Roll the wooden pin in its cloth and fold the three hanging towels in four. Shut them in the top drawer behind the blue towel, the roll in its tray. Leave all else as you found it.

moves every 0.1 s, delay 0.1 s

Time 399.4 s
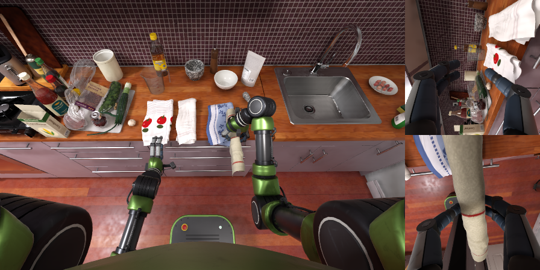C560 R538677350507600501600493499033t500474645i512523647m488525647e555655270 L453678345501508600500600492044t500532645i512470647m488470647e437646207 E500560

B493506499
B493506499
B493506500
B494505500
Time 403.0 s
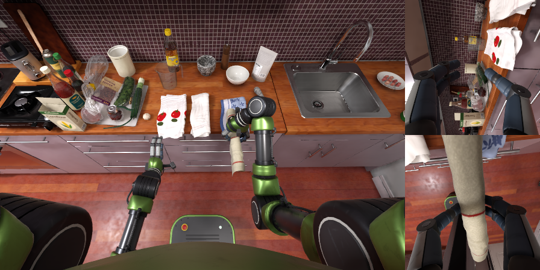C560 R538677350507600501600493499033t500474645i512523647m488525647e555655270 L453678345501508600500600492044t500532645i512470647m488470647e437646207 E500560

B499505500
B499506501
B499508501
B499509500
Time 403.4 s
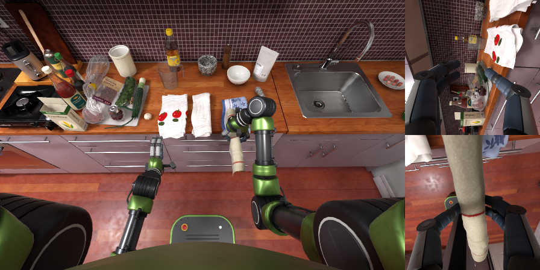C560 R538677350507600501600493499033t500474645i512523647m488525647e555655270 L453678345501508600500600492044t500532645i512470647m488470647e437646207 E500560

B498509499
B498509500
B498510500
B498510500
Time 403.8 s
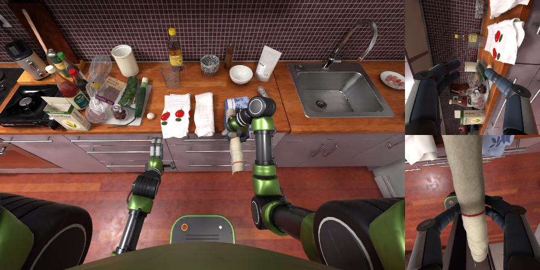C560 R538677350507600501600493499033t500474645i512523647m488525647e555655270 L453678345501508600500600492044t500532645i512470647m488470647e437646207 E500560

B498509500
B498509500
B499509500
B499508500
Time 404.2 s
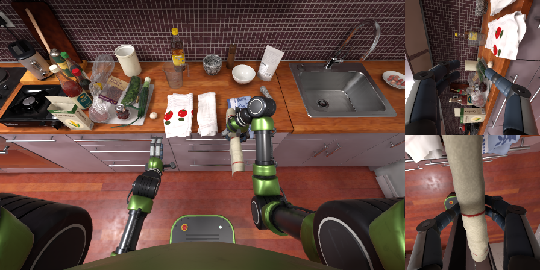C560 R538677350507600501600493499033t500474645i512523647m488525647e555655270 L453678345501508600500600492044t500532645i512470647m488470647e438646207 E500560

B499506500
B499504500
B499503500
hold
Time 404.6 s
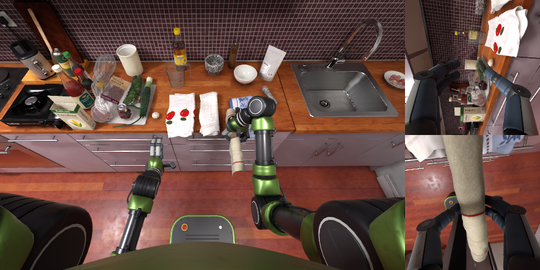C560 R539677350507600501600493499033t500474645i512523647m488525647e555655270 L453678345501508600500600492044t500532645i512470647m488470647e438646207 E500560

B500501500
B500502500
B500503500
B499505500
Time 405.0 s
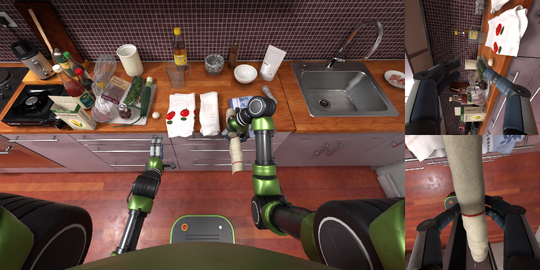C560 R538677350507600501600493499033t500474645i512523647m488525647e554655270 L453678345501508600500600492044t500532645i512470647m488470647e437646207 E500560

B499506500
B499507500
B498508500
B498509500
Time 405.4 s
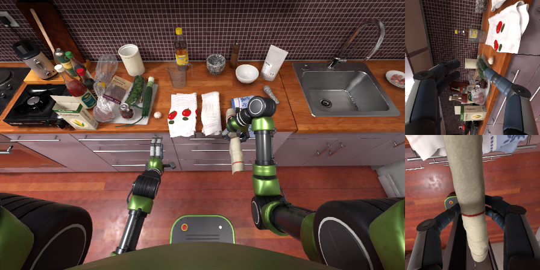C560 R538677350507600501600493499033t500474645i512523647m488525647e555655270 L453678345501508600500600492044t500532645i512470647m488470647e437646207 E500560

B498510500
B498510500
B498510500
B499510500
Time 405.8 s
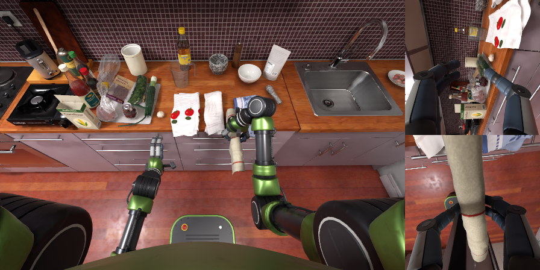C560 R538677350507600501600493499033t500474645i512523647m488525647e555655270 L453678345501508600500600492044t500532645i512470647m488470647e438646207 E500560

B499509501
B498508501
B498507500
B499506499
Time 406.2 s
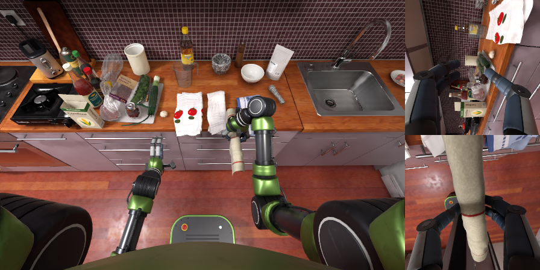C560 R539677350507600501600493499033t500474645i512523647m488525647e555655270 L453678345501508600500600492044t500532645i512470647m488470647e438646207 E500560

B500505500
hold
B499502500
hold
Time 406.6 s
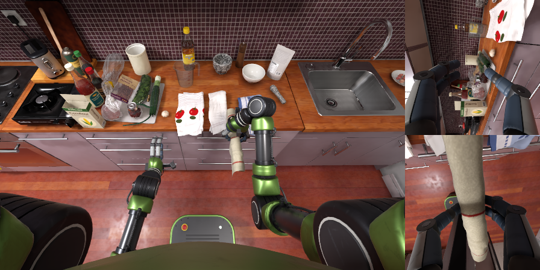C560 R539677350507600501600493499033t500474645i512523647m488525647e555655270 L453678345501508600500600492044t500532645i512470647m488470647e437646207 E500560

B500502500
B500503500
B499505500
B499506500
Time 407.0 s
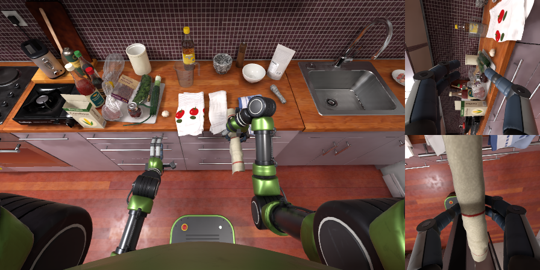C560 R538677350507600501600493499033t500474645i512523647m488525647e554655270 L453678345501508600500600492044t500532645i512470647m488470647e437646207 E500560

B499507500
B498508500
B498509500
B498510500
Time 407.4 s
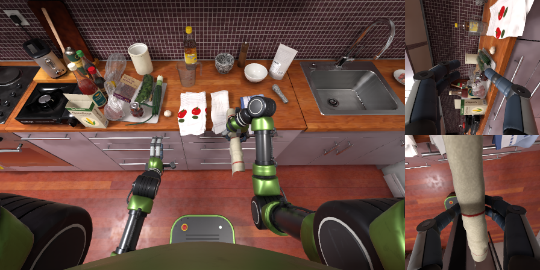C560 R538677350507600501600493499033t500474645i512523647m488525647e555655270 L453678345501508600500600492044t500532645i512470647m488470647e437646207 E500560

B498510500
B498510500
B499510500
B499509500
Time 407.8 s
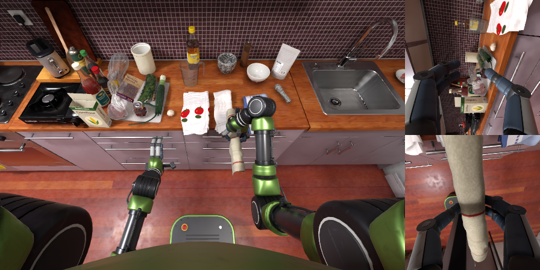C560 R538677350507600501600493499033t500474645i512523647m488525647e555655270 L453678345501508600500600492044t500532645i512470647m488470647e438646207 E500560

B498508500
B498507500
B499506500
B500504500
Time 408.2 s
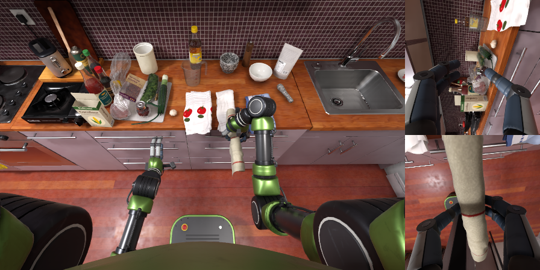C560 R539677350507600501600493499033t500474645i512523647m488525647e555655270 L453678345501508600500600492044t500532645i512470647m488470647e438646207 E500560

B500503500
hold
hold
B499502500
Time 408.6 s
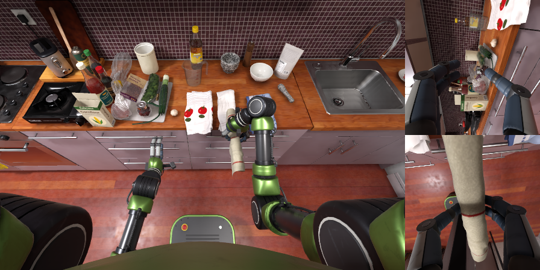C560 R539677350507600501600493499033t500474645i512523647m488525647e555655270 L453678345501508600500600492044t500532645i512470647m488470647e437646207 E500560

B499504500
B499505500
B499506500
B498508500
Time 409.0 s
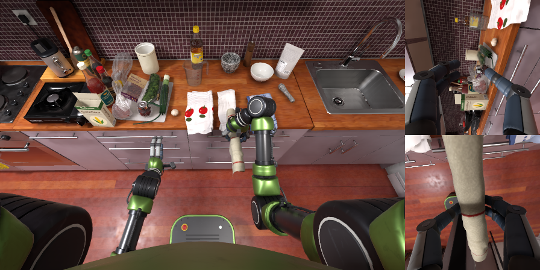C560 R538677350507600501600493499033t500474645i512523647m488525647e555655270 L453678345501508600500600492044t500532645i512470647m488470647e437646207 E500560

B498509500
B499509500
B499509500
B498510500
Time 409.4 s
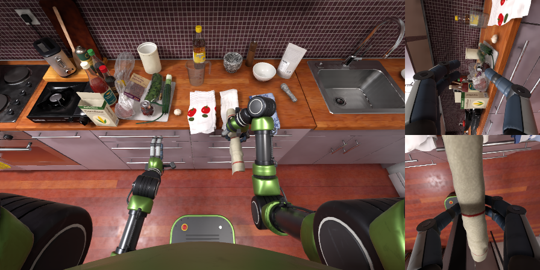C560 R538677350507600501600493499033t500474645i512523647m488525647e555655270 L453678345501508600500600492044t500532645i512470647m488470647e437646207 E500560

B498510501
B498510501
B498509500
B498508499
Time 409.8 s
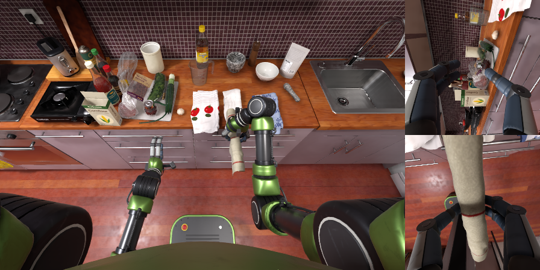C560 R538677350507600501600493499033t500474645i512523647m488525647e555655270 L453678345501508600500600492044t500532645i512470647m488470647e438646207 E500560

B499507500
B499506500
B499504500
B500502500
